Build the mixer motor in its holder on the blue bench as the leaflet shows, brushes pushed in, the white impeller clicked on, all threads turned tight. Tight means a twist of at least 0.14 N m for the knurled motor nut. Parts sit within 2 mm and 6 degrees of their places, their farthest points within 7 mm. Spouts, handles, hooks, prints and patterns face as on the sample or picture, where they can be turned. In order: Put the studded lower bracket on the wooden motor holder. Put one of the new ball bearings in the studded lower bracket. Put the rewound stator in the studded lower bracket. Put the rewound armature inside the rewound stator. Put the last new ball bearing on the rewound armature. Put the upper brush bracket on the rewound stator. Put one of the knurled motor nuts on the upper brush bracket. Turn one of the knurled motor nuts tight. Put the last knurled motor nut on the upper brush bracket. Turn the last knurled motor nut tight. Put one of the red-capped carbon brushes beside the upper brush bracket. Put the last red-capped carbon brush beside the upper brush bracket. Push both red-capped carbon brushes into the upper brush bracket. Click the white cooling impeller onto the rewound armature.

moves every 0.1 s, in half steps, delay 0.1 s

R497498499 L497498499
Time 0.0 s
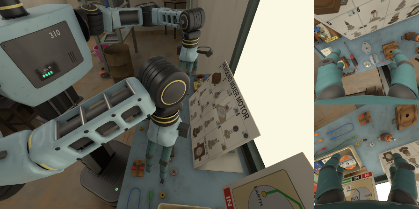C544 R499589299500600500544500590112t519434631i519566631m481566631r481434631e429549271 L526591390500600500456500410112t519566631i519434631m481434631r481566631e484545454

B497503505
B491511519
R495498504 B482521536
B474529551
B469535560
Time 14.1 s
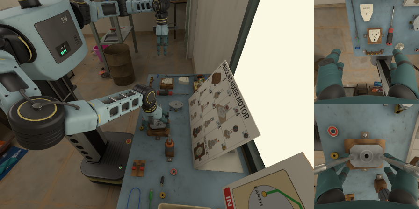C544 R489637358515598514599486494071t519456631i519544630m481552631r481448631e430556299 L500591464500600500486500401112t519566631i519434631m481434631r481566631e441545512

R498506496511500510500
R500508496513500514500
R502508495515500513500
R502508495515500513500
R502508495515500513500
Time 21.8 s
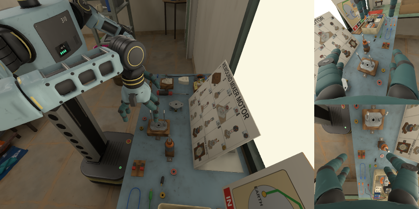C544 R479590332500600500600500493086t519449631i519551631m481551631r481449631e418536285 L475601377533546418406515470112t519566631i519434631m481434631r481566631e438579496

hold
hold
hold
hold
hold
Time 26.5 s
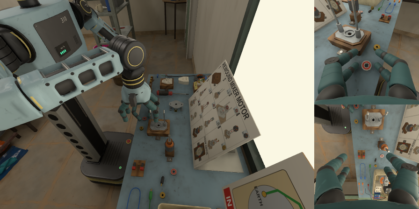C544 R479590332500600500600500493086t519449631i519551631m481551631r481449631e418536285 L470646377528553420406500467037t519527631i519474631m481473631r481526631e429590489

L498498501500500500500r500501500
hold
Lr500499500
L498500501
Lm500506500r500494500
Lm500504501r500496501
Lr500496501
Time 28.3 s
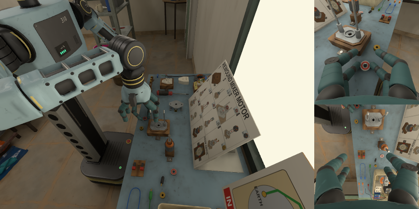C544 R479590332500600500600500493086t519449631i519551631m481551631r481449631e418536285 L470646377529553420406500466037t519527631i519474631m481478634r481515632e429590489

L499488498
L499472498
L501460497
L500456500
L498468501m499505500
Lm499505500
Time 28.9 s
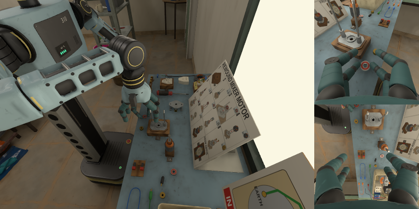C544 R479590331500600500600500493086t519449631i519551631m481551631r481449631e418536285 L470640377528553420406500466037t519527631i519474631m481478634r481515632e429589490

L498492501m499505500
Lm499506500
hold
hold
Lm500508498r500492497
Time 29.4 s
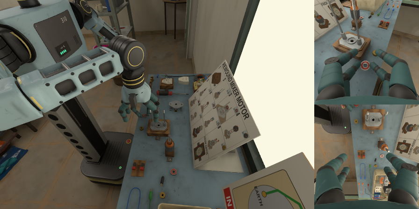C544 R479590331500600500600500493086t519449631i519551631m481551631r481449631e418536285 L470639377528553420406500466037t519527631i519474631m481478636r481515632e430589490

Lm500509498r500490497
hold
Lr500490497
Lm500504499r500497499
Lr500503500
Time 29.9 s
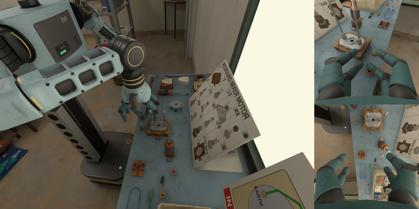C544 R479590331500600500600500493086t519449631i519551631m481551631r481449631e418536285 L470639377528553420406500466037t519527631i519474631m481486634r481506630e430589490

Lr500504501
Lr500504501
hold
hold
L493506503t500496500i500503500m500491497r500513500
L486516504
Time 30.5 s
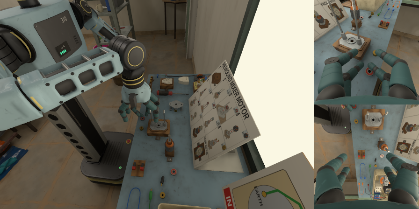C544 R479590331500600500600500493086t519449631i519551631m481551631r481449631e418536285 L470639377528553420406500466036t519526631i519474631m481485633r481512631e430589490

L481522507t500497500i500503500r500511500
L481524507500502500500
L486518504m500498500
hold
hold
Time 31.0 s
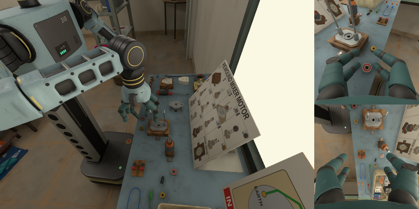C544 R479590332500600500600500493086t519449631i519551631m481551631r481449631e418536285 L468643378528553420406500467030t519523631i519477631m481478631r481523631e428590491

L496500502
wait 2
L498506501
L498512501
L498516501497498499500
L498514501
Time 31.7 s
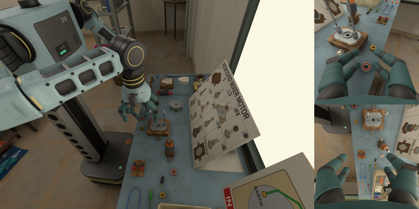C544 R479590332500600500600500493086t519449631i519551631m481551631r481449631e418536285 L467645378528553420406500467030t519523631i519477631m481477631r481523631e427590490

hold
L498504501500500500500
hold
hold
hold
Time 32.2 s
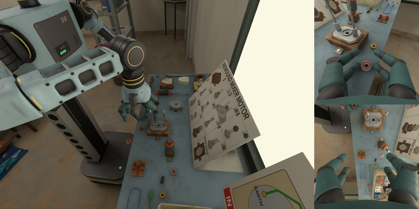C544 R479590332500600500600500493086t519449631i519551631m481551631r481449631e418536285 L467646378528552420406500467030t519523631i519477631m481477631r481523631e427591490

Lm500505500r500495500
hold
Lm500504500
hold
Lm500503500r500497500
Lm500504499r500496500
Lm500505499r500495500
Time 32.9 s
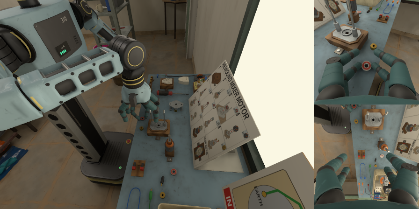C544 R479590331500600500600500493086t519449631i519551631m481551631r481449631e418536285 L467646378528553420406500467030t519523631i519477631m481480631r481519631e427591490

Lm500506498r500494499
Lm500507498r500494499
Lm500508497r500494498
hold
hold
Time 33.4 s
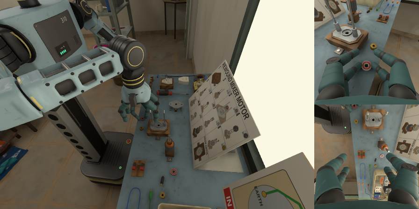C544 R479590331500600500600500493086t519449631i519551631m481551631r481449631e418536285 L467646378528553420406500467030t519523631i519477631m481481631r481519632e427591490

L498484501
L498470501e509490509
L498458501e510488513
L498456501m500497501r500501500e510486513
L498468501
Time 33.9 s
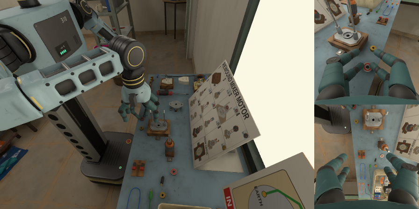C544 R479590331500600500600500493086t519449631i519551631m481551631r481449631e418536285 L467643378528553420406500467030t519523631i519477631m481487629r481514630e427590491

L498480501
hold
hold
hold
Lt500502500i500498500m500493500r500507500
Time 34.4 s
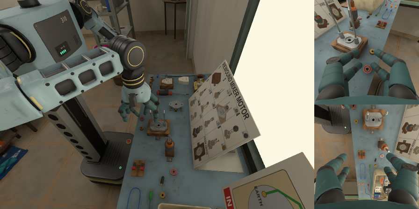C544 R479590331500600500600500493086t519449631i519551631m481551631r481449631e418535285 L467639378528553420406500467030t519523631i519477631m481482631r481518631e428589492

hold
hold
hold
L498502501
L496508500r500501500
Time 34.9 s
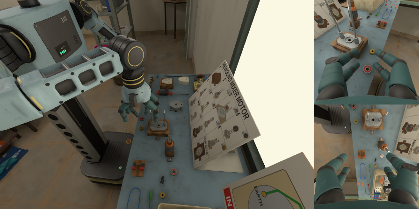C544 R479590331500600500600500493086t519449631i519551631m481551631r481449631e418535285 L467639378528553420406500467034t519525631i519475631m481475631r481524631e428589492

L493516499
L493522499
L495526498
L496526500
L498526501502500499500
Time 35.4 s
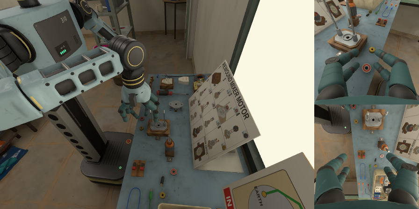C544 R479590331500600500600500493086t519449631i519551631m481551631r481449631e418535285 L467643377528553420406500467034t519525631i519475631m481475631r481525631e427590490

L498524501
L498520501
L498512501500500500500
hold
hold
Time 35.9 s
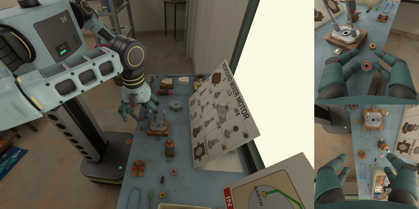C544 R479590332500600500600500493086t519449631i519551631m481551631r481449631e418535285 L467646377528553420406500467034t519525631i519475631m481475631r481525631e427591489

hold
L497498504497500499500
L497496504492500497500
L497496504487500495500
L497496504484500494500
L495500504484500494500
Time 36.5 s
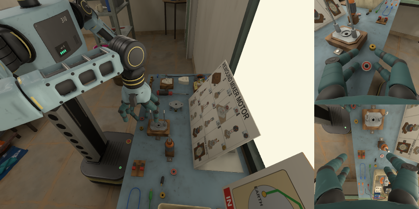C544 R479590331500600500600500493086t519449631i519551631m481551631r481449631e418535285 L467646378529549418406500467034t519525631i519475631m481475631r481525631e426591490

L496504506487500495500
L497506504
hold
hold
hold
